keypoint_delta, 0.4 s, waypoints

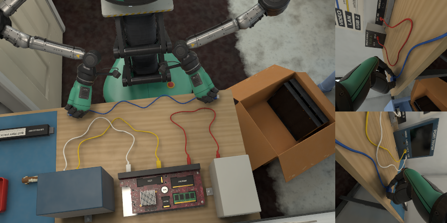R -333 986 401, -58 80 -12, 14 -5 -99, 5, tips 12 32 124, 16 60 126, 6 44 69, -10 40 61, -21 40 55. L 163 986 463, 59 80 2, -12 6 99, 5, tips 11 -31 124, 16 -58 125, 6 -44 70, -10 -40 61, -21 -40 56. Base. Camera 1004, 0 93 38, 100 0 0

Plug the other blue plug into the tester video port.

R511458492503499472508500483t505517495i502482493m500500495r500501496l500501497 L484457488503500472496500482t507482495i502516494m500500496r500499496l500499497 B500500500
